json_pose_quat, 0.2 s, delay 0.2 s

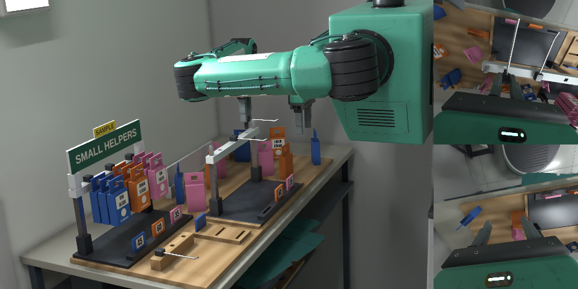R 395 -321 185, 0 0 -100, 0 100 0, 66. L 523 -161 254, 0 1 -100, 0 100 1, 17. Base. Camera -272 1444 724, 47 -83 -29, -88 -47 -8
{"right": {"position": [0.395, -0.321, 0.185], "rotation": [0.001, 0.000, -1.000, 0.002], "gripper": 0.066}, "left": {"position": [0.523, -0.161, 0.254], "rotation": [0.001, 0.002, 1.000, 0.003], "gripper": 0.017}, "base": [0.000, 0.000, 0.000]}

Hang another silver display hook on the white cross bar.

{"right": {"position": [0.395, -0.321, 0.184]}, "left": {"position": [0.522, -0.160, 0.233], "rotation": [-0.002, 0.000, 1.000, -0.004], "gripper": 0.012}}
